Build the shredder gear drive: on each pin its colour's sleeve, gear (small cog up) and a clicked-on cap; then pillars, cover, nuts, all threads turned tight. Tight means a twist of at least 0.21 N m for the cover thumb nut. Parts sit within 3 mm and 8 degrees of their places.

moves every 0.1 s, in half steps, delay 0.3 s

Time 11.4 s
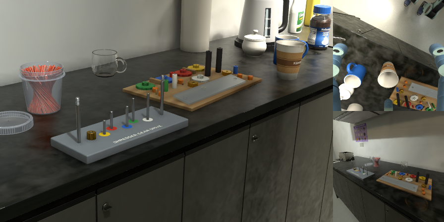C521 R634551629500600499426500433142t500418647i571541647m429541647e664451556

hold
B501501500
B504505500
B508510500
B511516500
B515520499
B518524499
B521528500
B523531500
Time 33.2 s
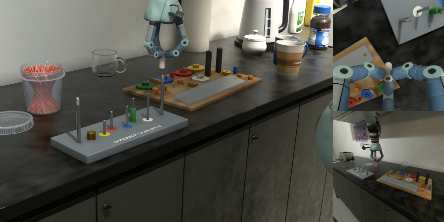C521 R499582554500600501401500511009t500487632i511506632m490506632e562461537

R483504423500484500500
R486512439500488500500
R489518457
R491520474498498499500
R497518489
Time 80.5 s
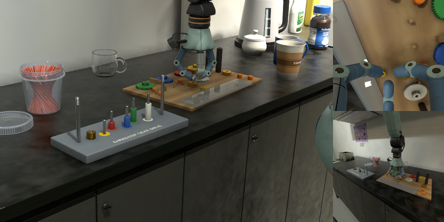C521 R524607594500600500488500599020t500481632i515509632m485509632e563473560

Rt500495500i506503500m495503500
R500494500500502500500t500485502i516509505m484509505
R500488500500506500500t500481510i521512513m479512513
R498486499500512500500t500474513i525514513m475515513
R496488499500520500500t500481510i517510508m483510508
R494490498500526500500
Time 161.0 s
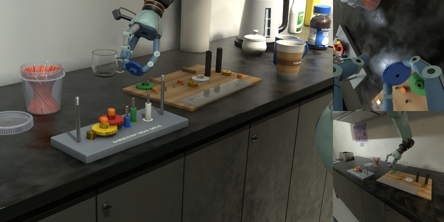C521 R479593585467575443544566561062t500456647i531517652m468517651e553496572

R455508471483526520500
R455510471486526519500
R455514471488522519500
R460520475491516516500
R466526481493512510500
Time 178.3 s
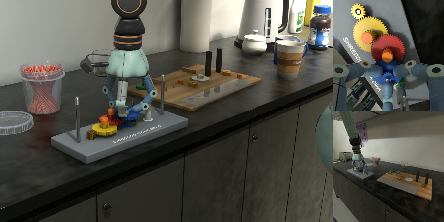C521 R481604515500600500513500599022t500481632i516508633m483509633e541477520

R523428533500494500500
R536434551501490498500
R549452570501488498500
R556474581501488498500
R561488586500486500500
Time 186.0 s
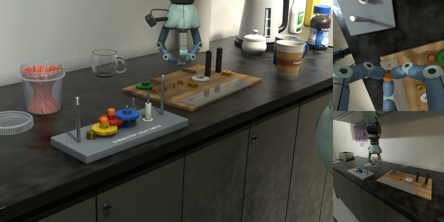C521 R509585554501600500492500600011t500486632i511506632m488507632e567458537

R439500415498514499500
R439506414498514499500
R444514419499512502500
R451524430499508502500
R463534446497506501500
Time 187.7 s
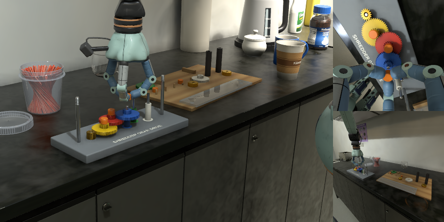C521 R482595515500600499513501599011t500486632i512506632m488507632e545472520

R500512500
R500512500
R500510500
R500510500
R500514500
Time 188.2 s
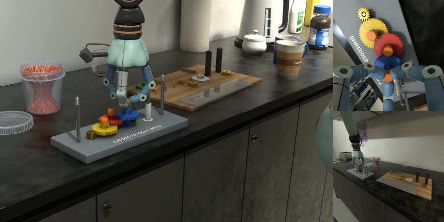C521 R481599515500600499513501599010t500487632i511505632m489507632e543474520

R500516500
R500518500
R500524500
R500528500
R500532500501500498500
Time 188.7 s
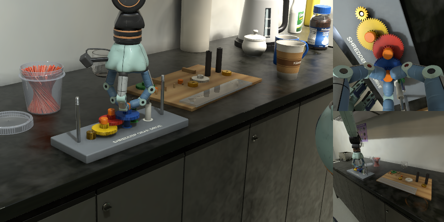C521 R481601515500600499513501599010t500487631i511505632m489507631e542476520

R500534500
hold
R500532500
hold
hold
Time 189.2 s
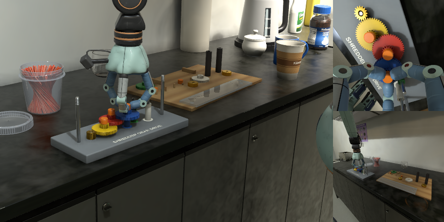C521 R481602515499600500513500599011t500486630i511505630m488507629e542476520

R500524500
R500514500
R500504500
R500496500
R500494500
Rt500517487i478489480m522488480
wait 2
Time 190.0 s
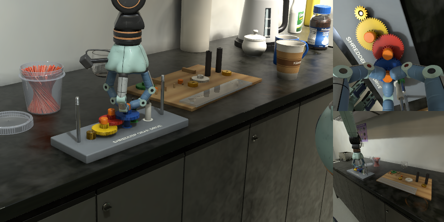C521 R481601515500600500513500599010t500486632i511505631m488506631e542476520

Rt500509494i488493491m513493491
Rt500499500i499500500m501500500
Rt500498500i502501500m498501500
Rt500496500i504502500m496502500
Rt500494500i506504500m494503500
Rt500494500i506504500m495503500
Rt500497500
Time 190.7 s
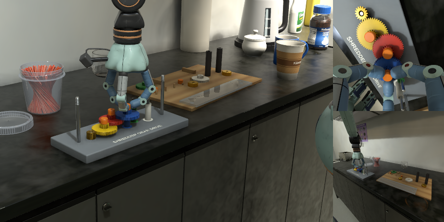C521 R481601515500600500513500599014t500484632i512506632m487507632e542476520

Ri502502500
hold
hold
R500494500
R500484500
R502472507
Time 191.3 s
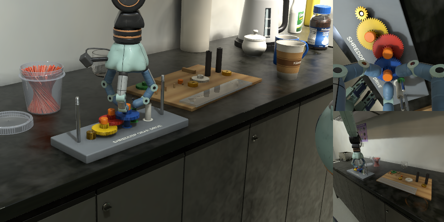C521 R481601515500600500513500599027t500479632i518510632m481511632e542476520

R503466522
R504470545
R507482571
R508492588
R509498597
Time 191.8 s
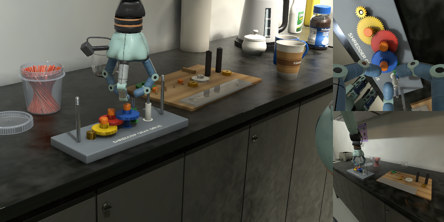C521 R482595518500600500513500599027t500479632i518511632m481511632e545473521

R508500599
R509502597
R508504599
R509506597
R510508595
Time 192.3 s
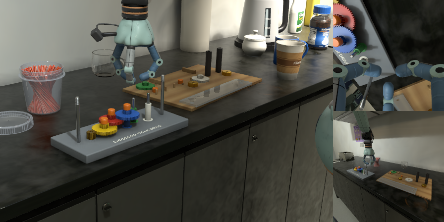C521 R484593543500600499513501599027t500479632i518511632m481511632e548472532

R509510597
R509512597
R509514597
R509516591
R506520582502500501500
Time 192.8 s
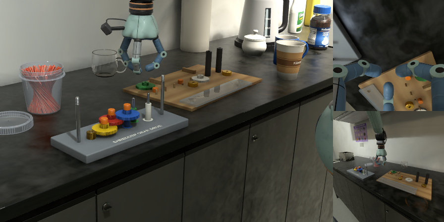C521 R486595570500600499513501599027t500479632i518511632m481511632e549476544

R506526567
R505528550
R502526534
R501522517
R500514506
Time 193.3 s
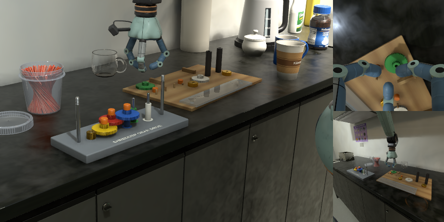C521 R488601592500600499513501599027t500479632i518511632m481511632e548484556

hold
R500502500
hold
hold
R501506498
R501514498
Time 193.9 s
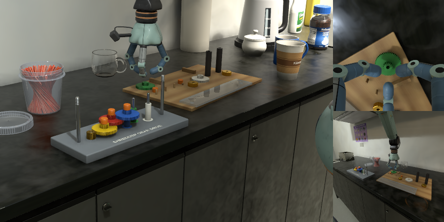C521 R488605595500600499513501599027t500479632i518511632m481511632e547489559

R502524501
R502528501
R500524500
R501516498
R500510500
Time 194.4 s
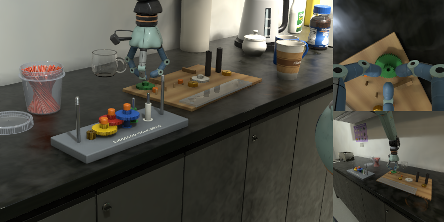C521 R489608595500600499513501599027t500479632i518511632m481511632e547490560

R500506500
R500504500
hold
hold
hold
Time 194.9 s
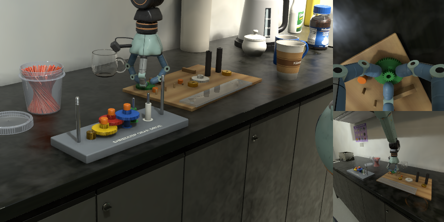C521 R489612595500600499513501599027t500479632i518511632m481511632e545493560

Rt500505500i496498500m504498500
hold
Rt500505500i496498500
Rt500504500i496498500m504498500
Ri496498500
Rt500503500i496498500m504498500
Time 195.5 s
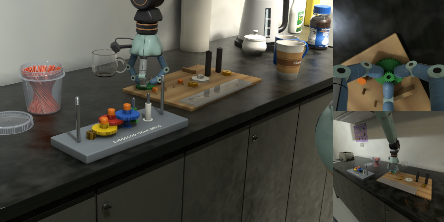C521 R489612595500600500513500599019t500483632i515509632m484509632e545493560

Rt500499500i500499500m500500501
Rt500501499i498498498m502499498
Rt500503497i495497496m505497496
hold
Rt500504498
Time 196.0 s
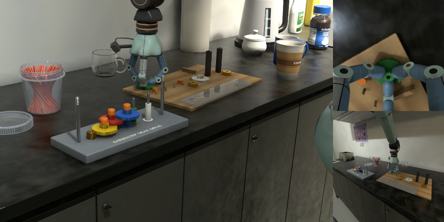C521 R489612595500600500513500599014t500485633i513507633m487508633e545493560

hold
R500496500t500502500i497498499m502499499
R500488500
R499478496t500502499i497498498
R500466487500496500500
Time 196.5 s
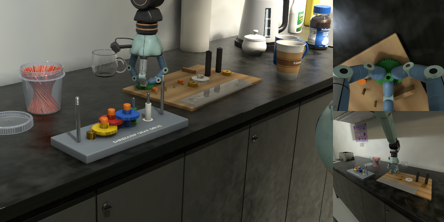C521 R489612595500600499513501599012t500486632i512507632m488507631e545493560

R500460468500490500500
R498458447500484500500
R495460429501478498500
R494464418501472498500
R494472414500468500500
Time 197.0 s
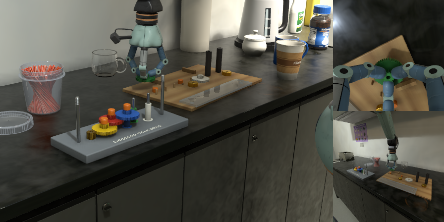C521 R489604590500600500508500600012t500486632i512507632m487507632e547487557

R495476417498466499500
R494478418498468499500
R494480418498468499500
R496482419500466500500
R496484419500466500500
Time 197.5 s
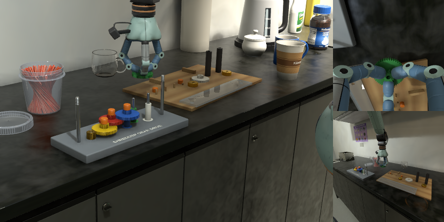C521 R487596568500600500480500598012t500486632i512507632m487507632e549477546

R494484414498466499500
R492484412498468499500
R494486412500472500500
R496490419500476500500
R497496432498482499500
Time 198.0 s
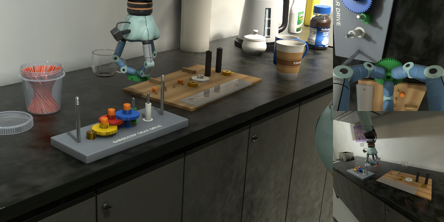C521 R486591545500600500450500586012t500486632i512507632m487507632e550470535

R497500444498490499500
R496506459
R497510476500498500500
R498510487
hold
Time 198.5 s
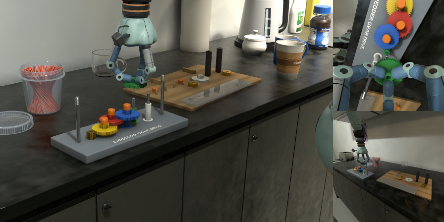C521 R485589526500600500436500577012t500486632i512507632m487507632e550468526

hold
hold
R500504500496500499500
R500510500494500498500
R500514500495500496500
R500516500
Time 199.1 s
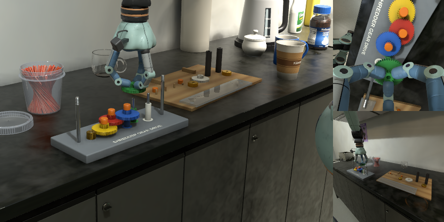C521 R485591523500600500435500576012t500486632i512507632m487507632e549469524

R500514500498500499500
R500512500
R500510500
R500512500
R500512500
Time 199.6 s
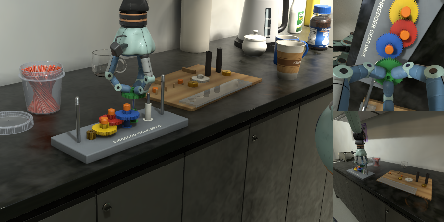C521 R485594523502600497435504576012t500486632i512507632m487507632e547471525

R500512500
R500514500
R500518500
R500518500t500503498m503497499
R500516500
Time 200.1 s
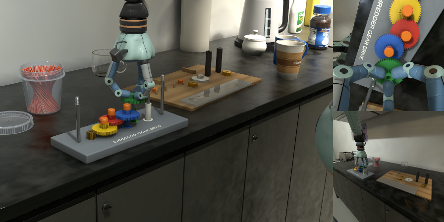C521 R485598523502600496435504576012t500486632i512507632m487507632e545473525

R500510500m503498498
R500506500i497497498
hold
hold
hold
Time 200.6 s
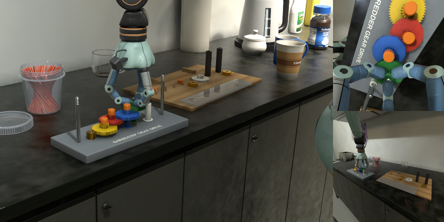C521 R485602523502600496435504576012t500486632i512507632m487507632e543475525

Ri497498499
Rt500501500i499499500m501499500
Rt500499500i501501500m499501500
Rt500497500i503502500m497502500
Rt500496500i504502500m496502500
Rt500497500
Rt500498500
hold
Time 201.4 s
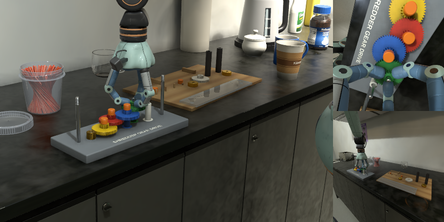C521 R485602523502600496435504576015t500485632i513508632m486507632e543475525

hold
Rm499501501
R498498499i501501501
R500488500
R500476500
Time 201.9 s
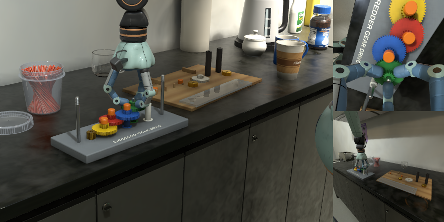C521 R485602523502600496435504576020t500482632i516509632m484508631e543475525

R501458503t500499500
R503446511500498500500
R507446538502492501500
R512458567502488501500
R516474589500484500500
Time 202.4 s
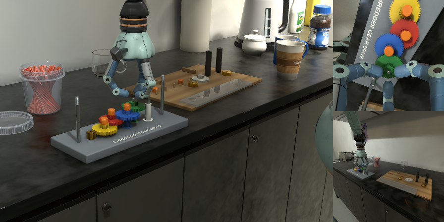C521 R485595523502600496435504576022t500481632i517509633m483509632e546473525

R517490598502480501500
R517504600502478501500
R517510598502478501500
R517516598504478501500
R517520598504478501500
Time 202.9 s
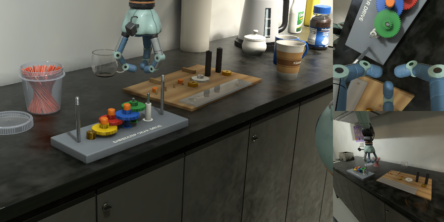C521 R488587544501600497425503566022t500481632i517509633m483509632e553468533

R518526596502478501500
R516530593502480501500
R516538583504484501500
R512542569504486501500
R508544549502490501500
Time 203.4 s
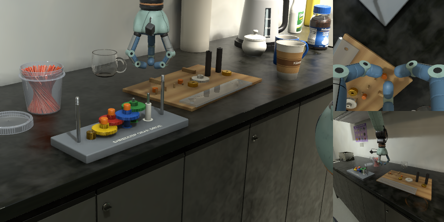C521 R493593571501600498413501548022t500481632i517509633m483509632e553472545

R505542531
R504534514
R501522504
R499510502
hold
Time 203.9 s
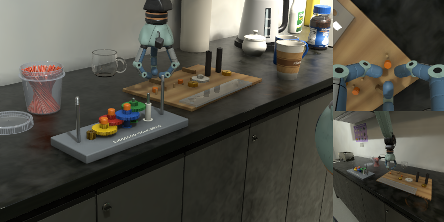C521 R496604586500600499409501540022t500481632i517509633m483509632e551480554

hold
R501500498500498500500
hold
hold
R500506500
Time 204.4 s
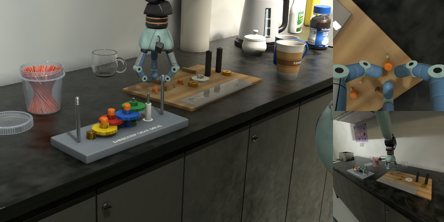C521 R496606586500600500408500540022t500481632i517509633m483509632e550482555

R500514500
R500522500
R500526500
R499522502
R500516500
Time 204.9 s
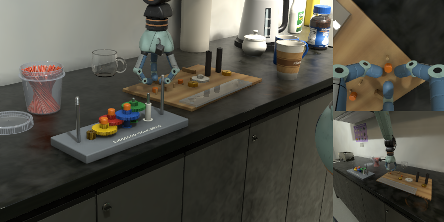C521 R496608586500600500408500540022t500481632i517509633m483509632e549483555

R502510501
R500506500
R500504500
hold
hold
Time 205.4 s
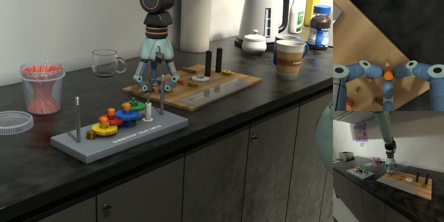C521 R496613586500600500408500540022t500481632i517509633m483509632e548486557

hold
Rt500505500i496498500m504498500
hold
Ri496498500m504498500
Rt500504500i496497500m504498500
Ri496497500m504498500
Rt500500499i498499499m502499499
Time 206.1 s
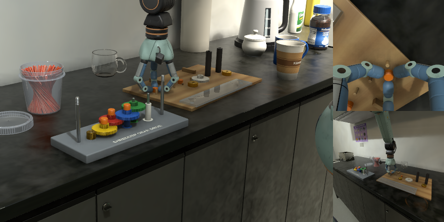C521 R496613586500600500408500540016t500484632i514508633m486508632e547486557

Rt500501498i496498496m504498496
Rt500502497i495497495m505497495
Rt500503498i495498496
Rm504498498
R500496500
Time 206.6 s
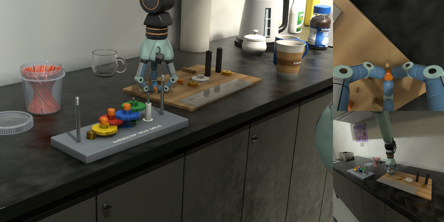C521 R496613586500600500408500540012t500485632i512507633m488507633e547486557

R500488500i496498498
R499476496500502500500
R498464487
R495456471500504500500
R490452451500506500500
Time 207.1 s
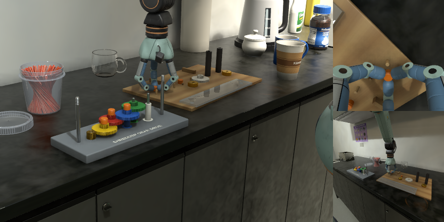C521 R496612586500600500408500540011t500486632i511506632m488507632e548485556

R488454431500510500500
R486454418498512499500
R486458412498514499500
R485464409500516500500
R483468409500516500500
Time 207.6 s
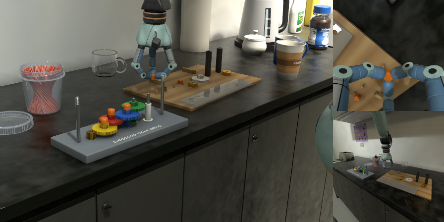C521 R494600575500600500411500545011t500486632i512506632m488507632e551476549

R481468408498514499500
R482472404498514499500m503497497
R484478407498514499500
R484486411498512499500
R485496415498510499500
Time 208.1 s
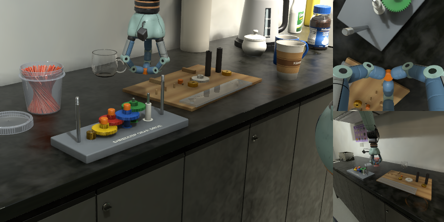C521 R489590550500600500418500557011t500486632i512506632m488507632e553469536

R486510431498508499500
R490524453
R496528473499502502500
R498524487499502502500
R499516496
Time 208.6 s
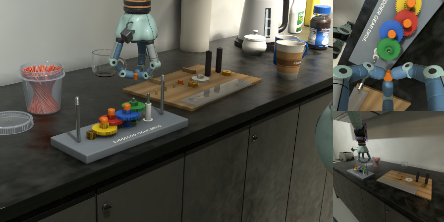C521 R485588527501600500424500565011t500486632i511506632m488506631e551467526

R500508500
hold
hold
hold
R498506499t500507495i491494493m509495494
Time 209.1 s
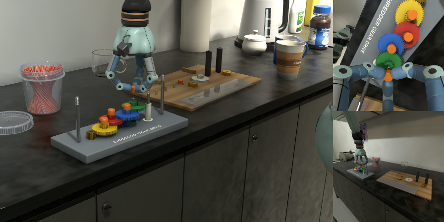C521 R485593523500600500425500567011t500486632i511506632m488506631e548470524

R498512499t500513491i483490486m517491487
R498512499t500516488i479488480m521488481
R498512499m522488481
R500512500
R500512500m522488480
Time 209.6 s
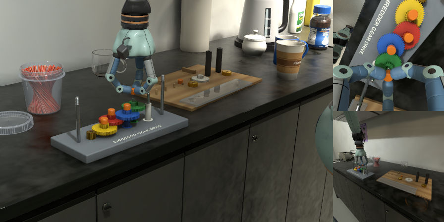C521 R484595523500600500425500566010t500487631i511506632m488506631e547471524

R500512500
R500510500
R500512500
R500514500
R500520500
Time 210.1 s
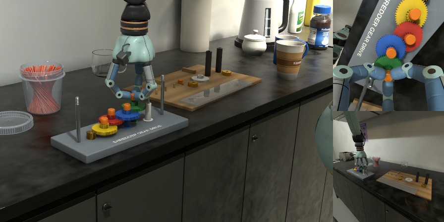C521 R484598523500600500425500566010t500487631i511506632m488506631e546473524

R500526500
R500530500
R500534500
R500534500
R500534500
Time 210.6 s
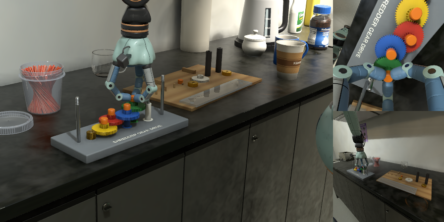C521 R484599523499600500425500566010t500487629i511506631m487506630e545473524

hold
Rt500516492i479488483m522489484
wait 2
R500524500
R500514500
R500504500
R500496500
R500494500t500516489i479488481m522489481
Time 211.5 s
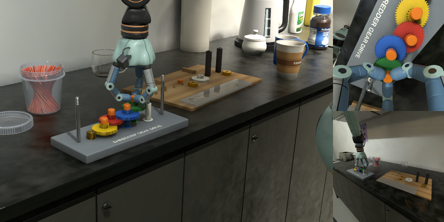C521 R484600523499600500425500566011t500486630i511506630m487506629e545474524

hold
Rt500516487i479488478m522488479
hold
Rt500512491i483490485m518491485
Rt500504497i493496496m507496496
Rt500499500i501500500m499500500
Rt500497500i503502500m497502500
Rt500495500i504502500m496502500
